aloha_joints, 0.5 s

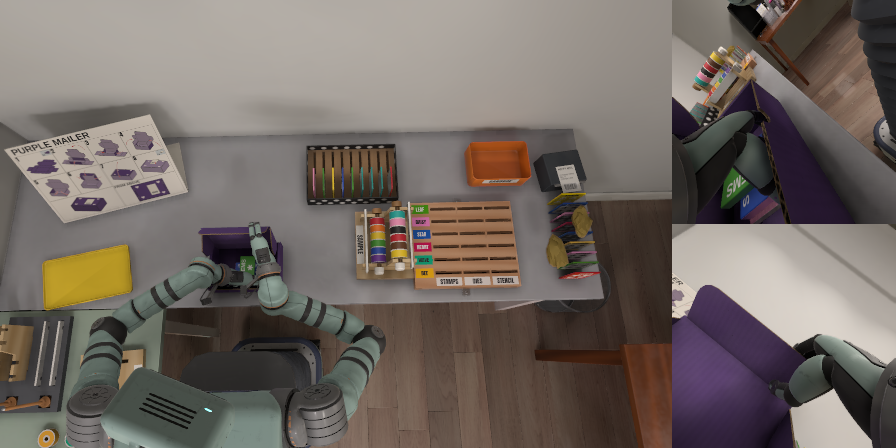R joints 30 31 -46 124 -13 -69 89, 496 -51 1026, 76 24 -61, 61 7 79, 12, tips 14 29 102, 17 59 104, 4 49 104. L joints 37 29 -52 97 82 -70 -14, 381 7 803, 0 -2 -100, -5 100 -2, 81, tips 13 25 94, 18 -102 96, 4 -105 95. Torso joints 287. Base. Camera 177 -280 2206, 27 0 -96, -2 -100 -1
[0.651, 0.508, -0.915, 1.696, 1.432, -1.216, -0.242, 1.00, 0.013, 0.025, 0.094, 0.018, -0.102, 0.096, 0.004, -0.105, 0.095, 0.524, 0.539, -0.811, 2.162, -0.234, -1.212, 1.549, 0.15, 0.014, 0.029, 0.102, 0.017, 0.059, 0.104, 0.004, 0.049, 0.104, 0.287, 0.000, 0.000, 0.000]

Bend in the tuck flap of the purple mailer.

[0.641, 0.505, -0.915, 1.679, 1.430, -1.203, -0.264, 1.00, 0.013, 0.018, 0.098, 0.018, -0.098, 0.098, 0.003, -0.101, 0.097, 0.534, 0.525, -0.785, 2.200, -0.095, -1.295, 1.506, 0.13, 0.014, 0.028, 0.102, 0.017, 0.053, 0.104, 0.004, 0.049, 0.103, 0.287, 0.000, 0.000, 0.000]
